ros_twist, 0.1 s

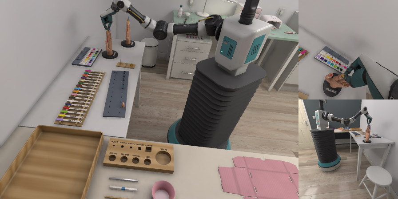R 536 -663 1004, 0 1 -100, 75 -66 -1, 0, tips 15 40 123, 18 51 126, 6 45 62, -10 43 56, -22 41 51. Base. Camera 1004 558 1516, -44 -60 -66, -85 53 8

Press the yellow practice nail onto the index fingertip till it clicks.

twist: {linear: {x: -0.001, y: 0.002, z: 0.004}, angular: {x: 0.00, y: 0.00, z: 0.00}}
gripper: {position: 0.000}
thumb: {thumb_x: 0.000, thumb_y: 0.000, thumb_z: 0.000}
index: {index_x: 0.000, index_y: 0.000, index_z: 0.000}
middle: {middle_x: 0.000, middle_y: 0.000, middle_z: 0.000}
ring: {ring_x: 0.000, ring_y: 0.000, ring_z: 0.000}
little: {little_x: 0.000, little_y: 0.000, little_z: 0.000}
cmd_vel: {linear: {x: 0.000, y: 0.000}, angular: {z: 0.00}}
